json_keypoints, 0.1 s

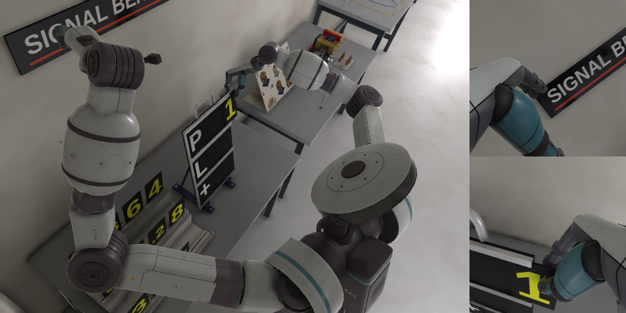R 800 -299 486, -25 40 -88, 96 24 -17, 2, tips 21 44 154, 30 67 155, 6 66 155. L 717 338 962, 49 0 -87, -87 0 -49, 119, tips 21 14 152, 30 -130 154, 6 -130 154. Camera -5 595 1511, 40 -50 -77, -68 -73 11
{"right": {"points": [830.4, -346.5, 591.4, 789.9, -301.4, 487.3, 810.8, -296.2, 483.7], "thumb": [21.5, 44.3, 153.7], "index": [29.5, 66.9, 155.2], "middle": [5.7, 66.2, 154.7]}, "left": {"points": [658.0, 337.7, 1066.1, 657.0, 338.3, 927.4, 777.8, 338.2, 996.2], "thumb": [21.4, 13.5, 151.9], "index": [29.9, -129.6, 153.6], "middle": [5.8, -130.1, 154.5]}}

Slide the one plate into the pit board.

{"right": {"points": [830.0, -346.5, 591.1, 789.2, -301.3, 487.1, 810.5, -296.0, 483.4], "thumb": [21.6, 44.8, 153.5], "index": [29.5, 67.8, 155.1], "middle": [5.7, 66.3, 154.7]}, "left": {"points": [658.1, 337.7, 1065.9, 657.0, 338.4, 927.2, 777.8, 338.3, 996.0]}}
